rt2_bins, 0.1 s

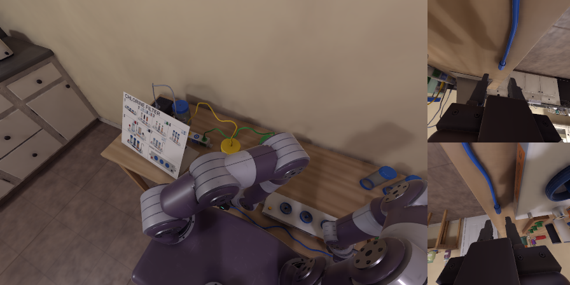R 234 -407 53, -1 -61 -79, 100 -1 0, 30. L 240 155 52, 1 70 -71, -100 1 -1, 44. Base. Camera 6 30 824, 53 25 -81, 42 -91 0

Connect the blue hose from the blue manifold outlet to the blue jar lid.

0 128 128 120 128 128 128 195 128 128 120 128 128 128 179 128 128 128
